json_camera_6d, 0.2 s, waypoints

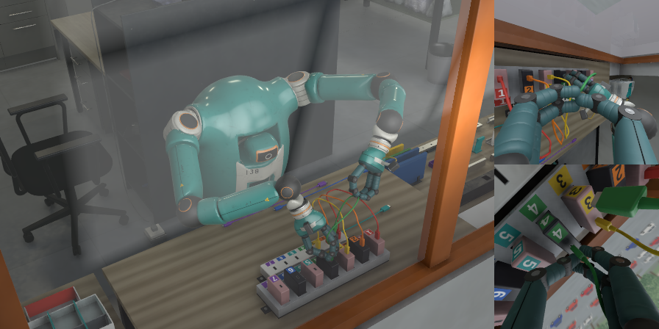R 232 258 1624, 51 83 23, 85 -44 -29, 0, tips 0 -3 142, 12 12 147, -12 -3 141. L 306 94 1598, -40 91 -6, -68 -34 -65, 0, tips 0 7 129, 12 -4 130, -12 -2 130. Base. Camera 1233, -4 -83 -55
{"right": {"position": [0.232, 0.258, 1.624], "rotation": [0.138, -0.346, 0.928, 0.849, -0.442, -0.291], "gripper": 0.000, "thumb": [0.000, -0.003, 0.142], "index": [0.012, 0.012, 0.147], "middle": [-0.012, -0.003, 0.141]}, "left": {"position": [0.306, 0.094, 1.598], "rotation": [0.612, 0.223, -0.759, -0.680, -0.343, -0.649], "gripper": 0.000, "thumb": [0.000, 0.007, 0.129], "index": [0.012, -0.004, 0.130], "middle": [-0.012, -0.002, 0.130]}, "base": [0.000, 0.000, 0.000]}

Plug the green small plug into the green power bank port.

{"right": {"position": [0.232, 0.263, 1.627], "rotation": [0.130, -0.347, 0.929, 0.848, -0.446, -0.285], "gripper": 0.000, "thumb": [0.000, 0.029, 0.117], "index": [0.012, -0.023, 0.127], "middle": [-0.012, -0.021, 0.129]}, "left": {"position": [0.306, 0.094, 1.598], "rotation": [0.612, 0.223, -0.759, -0.680, -0.343, -0.649], "gripper": 0.000, "thumb": [0.000, -0.005, 0.121], "index": [0.012, 0.006, 0.124], "middle": [-0.012, 0.007, 0.124]}, "base": [0.000, 0.000, 0.000]}
